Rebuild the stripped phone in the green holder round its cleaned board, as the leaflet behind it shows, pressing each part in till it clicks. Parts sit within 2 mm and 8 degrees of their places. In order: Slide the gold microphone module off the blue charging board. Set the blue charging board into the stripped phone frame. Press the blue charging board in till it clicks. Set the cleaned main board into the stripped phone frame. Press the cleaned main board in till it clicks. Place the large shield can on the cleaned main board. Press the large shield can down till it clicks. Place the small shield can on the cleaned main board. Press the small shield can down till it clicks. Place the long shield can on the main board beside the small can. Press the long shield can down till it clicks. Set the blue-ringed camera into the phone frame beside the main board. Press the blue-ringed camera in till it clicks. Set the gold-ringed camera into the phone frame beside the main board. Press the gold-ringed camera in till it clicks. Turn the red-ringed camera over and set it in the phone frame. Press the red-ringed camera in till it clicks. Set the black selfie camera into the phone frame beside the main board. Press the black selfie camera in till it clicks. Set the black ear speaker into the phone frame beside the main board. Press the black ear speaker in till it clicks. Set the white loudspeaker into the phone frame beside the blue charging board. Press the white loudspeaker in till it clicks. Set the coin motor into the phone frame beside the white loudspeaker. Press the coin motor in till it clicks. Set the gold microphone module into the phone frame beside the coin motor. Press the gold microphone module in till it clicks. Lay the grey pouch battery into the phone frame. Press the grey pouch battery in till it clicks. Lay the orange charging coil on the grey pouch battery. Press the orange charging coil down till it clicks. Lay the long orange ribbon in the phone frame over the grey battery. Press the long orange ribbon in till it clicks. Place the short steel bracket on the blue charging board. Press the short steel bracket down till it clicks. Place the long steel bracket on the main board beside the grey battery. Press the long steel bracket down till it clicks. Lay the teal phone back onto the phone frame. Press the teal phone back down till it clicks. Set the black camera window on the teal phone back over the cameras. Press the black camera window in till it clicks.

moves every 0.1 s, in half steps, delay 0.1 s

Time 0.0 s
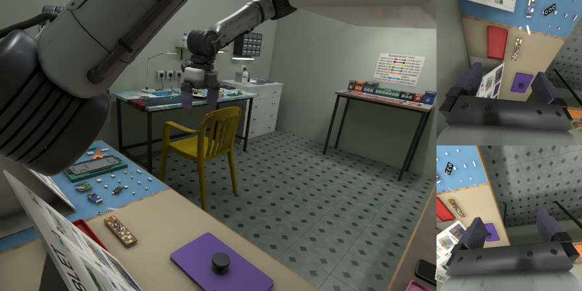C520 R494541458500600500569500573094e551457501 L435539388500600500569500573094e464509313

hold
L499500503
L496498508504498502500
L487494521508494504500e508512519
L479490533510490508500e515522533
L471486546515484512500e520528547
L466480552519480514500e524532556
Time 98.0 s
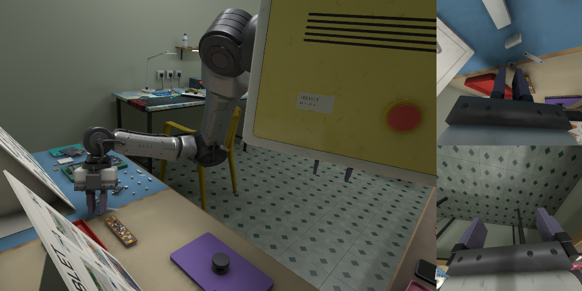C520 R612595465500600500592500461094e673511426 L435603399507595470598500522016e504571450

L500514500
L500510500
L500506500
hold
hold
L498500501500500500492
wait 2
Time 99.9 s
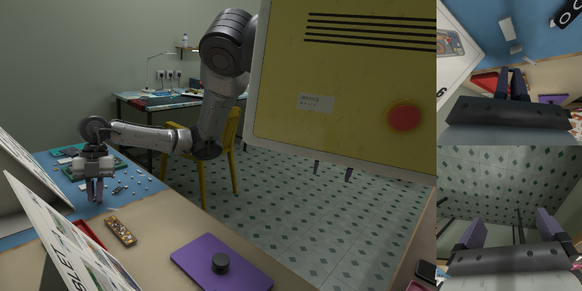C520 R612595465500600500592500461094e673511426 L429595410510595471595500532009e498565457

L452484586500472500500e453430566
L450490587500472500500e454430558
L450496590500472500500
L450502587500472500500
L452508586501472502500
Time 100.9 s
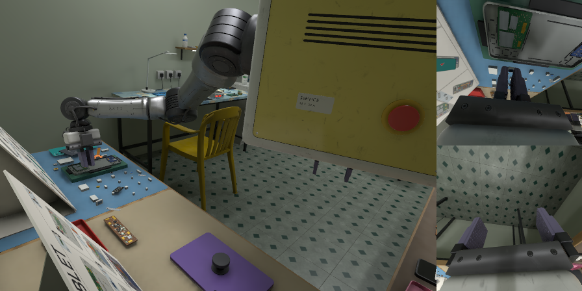C520 R612595465500600500592500461094e673511426 L406596450523595478571500571009e477543470

L495504511501496502500
hold
hold
hold
L500508500
L500516500
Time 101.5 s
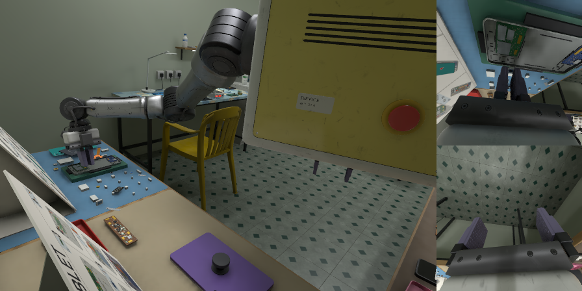C520 R612595465500600500592500461094e673511426 L406596451522595478569500572009e476543470

L500518500
L500514500
L500510500
L500508500
L500506500
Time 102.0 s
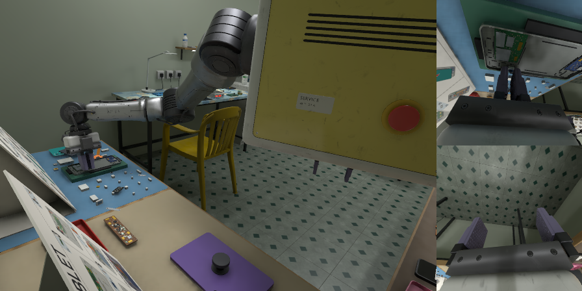C520 R612595465500600500592500461094e673511426 L406600451522595478570500572009e476545469

L500504500500500500503
hold
L500498500
L500494500
L500488500
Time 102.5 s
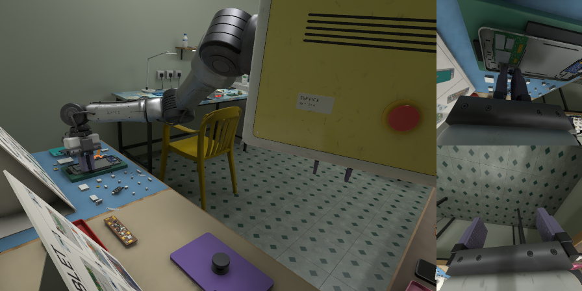C520 R612595465500600500592500461094e673511426 L406600451522595478570500572012e476545469

L500490500
hold
hold
hold
L491502508512500514488
L482504517524500525500
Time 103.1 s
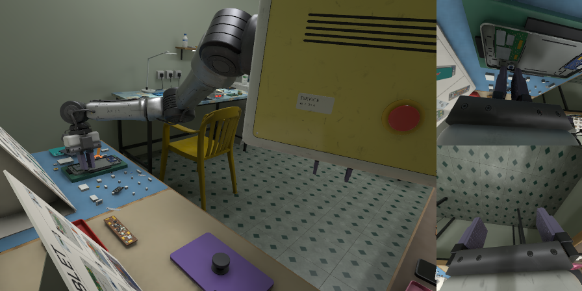C520 R612595465500600500592500461094e673511426 L405599451522595479570500572012e477544469

L480506521530500530500
L481506518529500529500
L488508511518500519500
L496508505
L498510501
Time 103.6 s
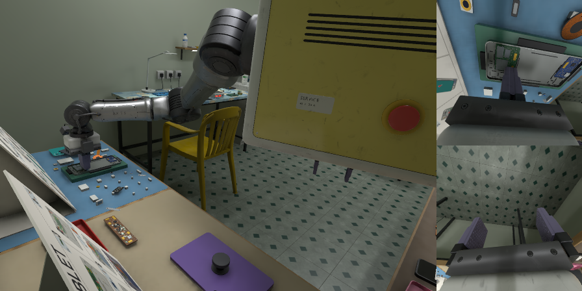C520 R612595465500600500592500461094e673511426 L401601455500600500570500572000e481544471

L500510500
L500516500
L500518500
L500518500
hold
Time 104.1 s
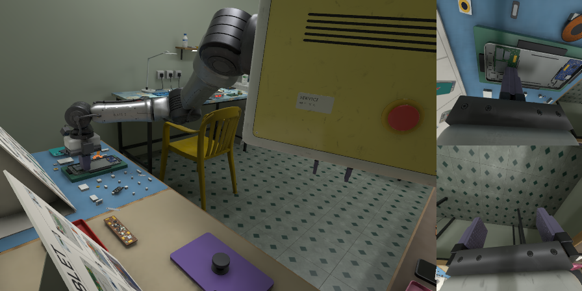C520 R612595465500600500592500461094e673511426 L401601455501600499569500572000e480544471

hold
L500506500
L500496500501500502520
L490488500
L475482502
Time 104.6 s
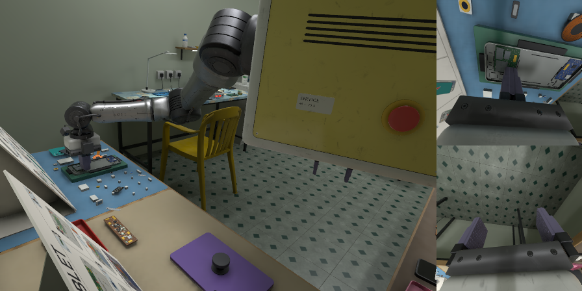C520 R612595465500600500592500461094e673511426 L401600455500600500569500572000e480544471

L448482506501502502500e454482490
L426486509e433480480
L414492508500504500500e420482467
L416500508e420484460
L430506507
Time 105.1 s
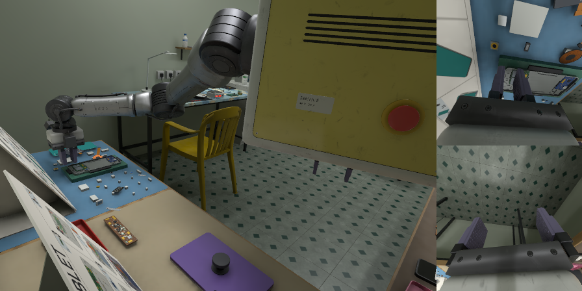C520 R612595465500600500592500461094e673511426 L383598457500600500571500571020e463540465

L444508507
L463506503501502502500
L478504503
L491504501
hold
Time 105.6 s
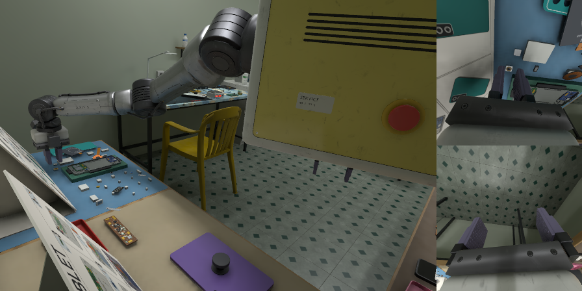C520 R612595465500600500592500461094e673511426 L374599458500600500572500570020e454538458

L500500500
hold
L500502500
L500512500
L500522500
L500524500
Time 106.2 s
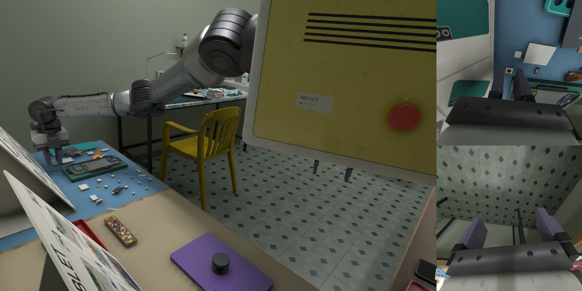C520 R612595465500600500592500461094e673511426 L374601458500600500571500570020e454539458

L500522500
L501518502
L501514502
L500508500
L500506500
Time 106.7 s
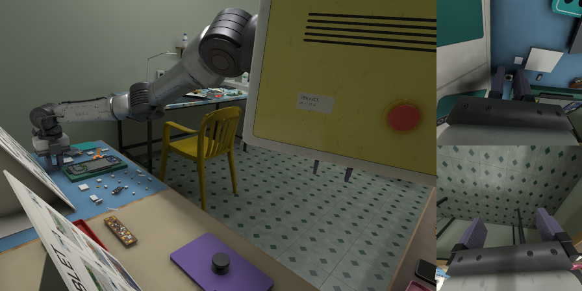C520 R612595465500600500592500461094e673511426 L374606458500600500572500570020e453540456

hold
hold
L500500500500500500490
hold
hold
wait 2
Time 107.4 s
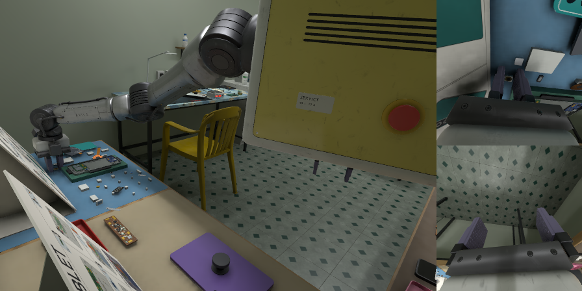C520 R612595465500600500592500461094e673511426 L374606458500600500571500570014e453540456

hold
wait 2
L500484500
L506468498
L527456489500498500500
L554456480e554496551
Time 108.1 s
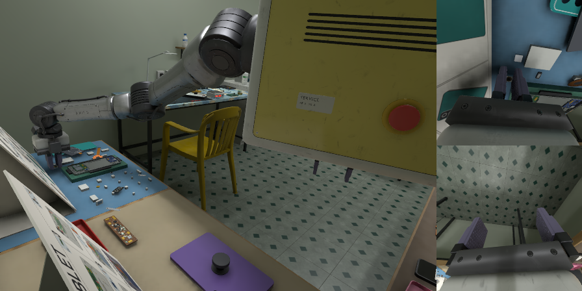C520 R612595465500600500592500461094e673511426 L375602458499600500571500570013e457540459

L575468471499498498500
L582484468499496498500
L574496469
L558504475
L539504483
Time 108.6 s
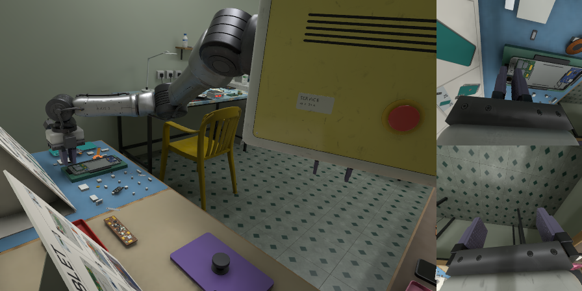C520 R612595465500600500592500461094e673511426 L393596451499600501570500572013e473542469

L525504490500498500500
L511502495
hold
hold
hold
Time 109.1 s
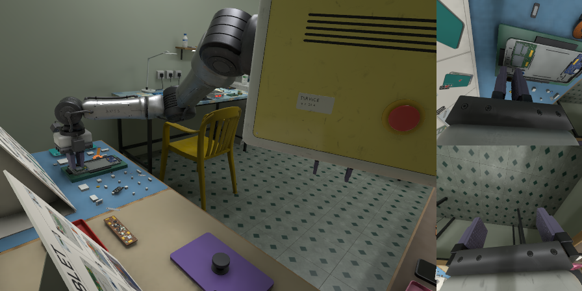C520 R612595465500600500592500461094e673511426 L397596449499600500569500572013e476543470

L500508500
L500516500
L500518500
L498516501
L498512501
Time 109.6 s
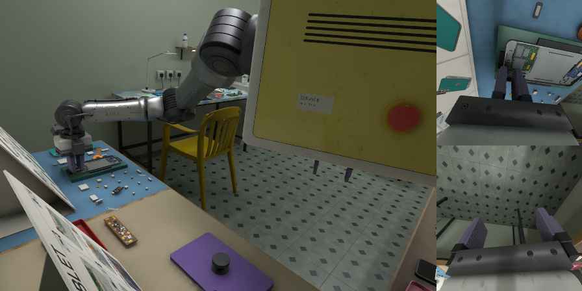C520 R612595465500600500592500461094e673511426 L397600449499600500569500572013e476544469

L500508500
hold
L500502500499500498510
L500502500499500498503
L500500500500500500500
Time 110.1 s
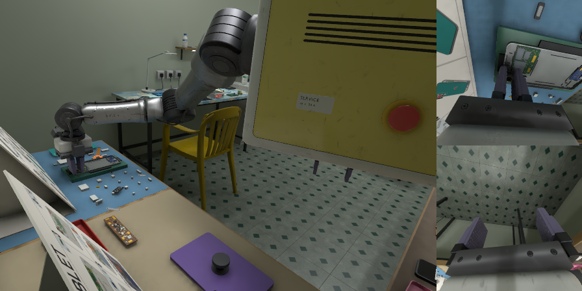C520 R612595465500600500592500461094e673511426 L397601449500600500569500572013e476544469

L500496500
L501494502
hold
hold
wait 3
L492500506500500500484
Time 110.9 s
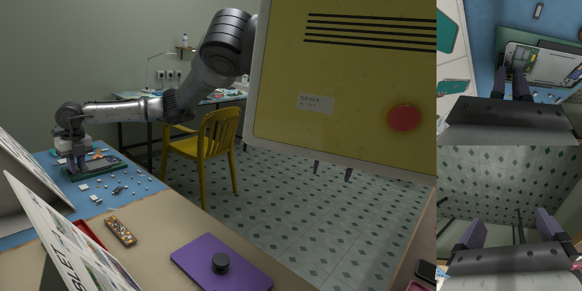C520 R612595465500600500592500461094e673511426 L397600449500600500569500572016e476544469

L488500511
L490500510
hold
L500502500
L500506500
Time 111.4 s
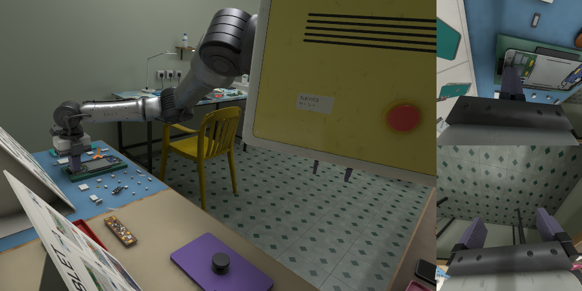C520 R612595465500600500592500461094e673511426 L395600451500600500569500572000e474544469

L500508500
L500510500
L501514502
L501518502
hold
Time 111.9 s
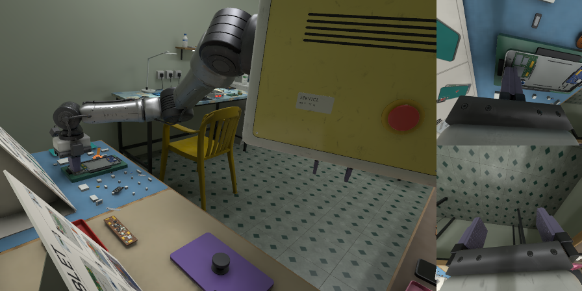C520 R612595465500600500592500461094e673511426 L395601451500600500569500572000e474544468

L501516502
hold
hold
L501506502
L501496502501504502528
L493488504500514500500
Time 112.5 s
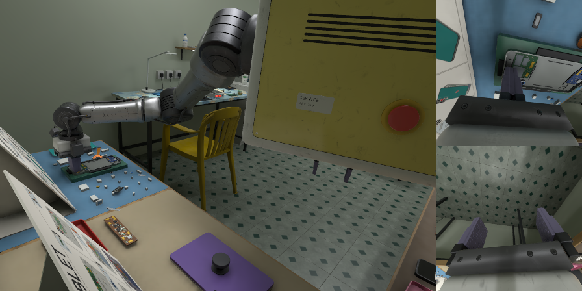C520 R612595465500600500592500461094e673511426 L395601451500600500570500572000e474544468

L481480508499528498500
L467478512496546498500e472496487
L460482515493560497500
L456486518492568496500
L456490518491568497500
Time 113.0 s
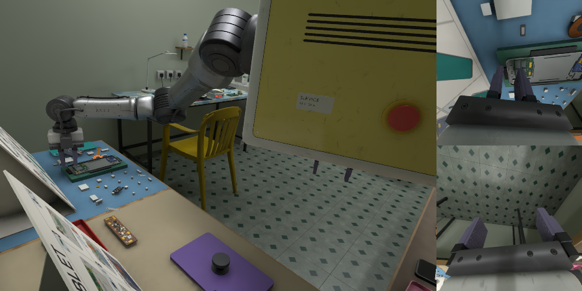C520 R612595465500600500592500461094e673511426 L387597454502600495593500536028e467544464

L456494518492568498500
L459498518493568500500
L459500518491568501500
L456504518491568501500e470496477
L456506518492568503500
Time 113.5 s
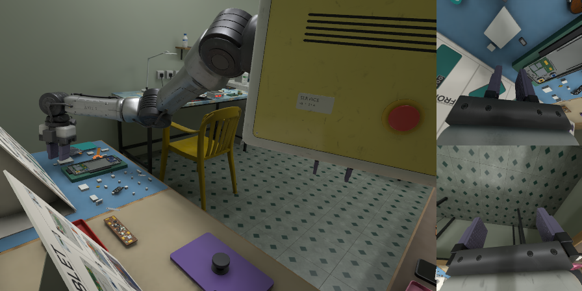C520 R612595465500600500592500461094e673511426 L376596459497599486597499474028e458545457

L456508518493566504500
L464510515493556504500
L472510512496544505500
L481506508498530504500
L489504505499518503500
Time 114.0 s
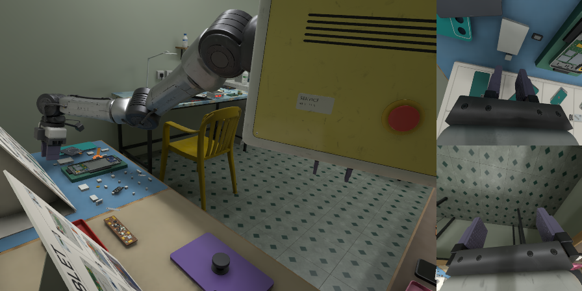C520 R612595465500600500592500461094e673511426 L367598462487598484575500434028e453545452

L495502503500508500500
L498500501500504500500
hold
hold
L500512500500498500490
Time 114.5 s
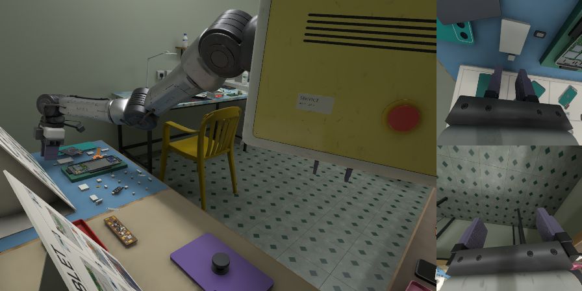C520 R612595465500600500592500461094e673511426 L367598463486598485572500431028e452545451

L500522500
L500526500
L500522500
L500518500
L500512500
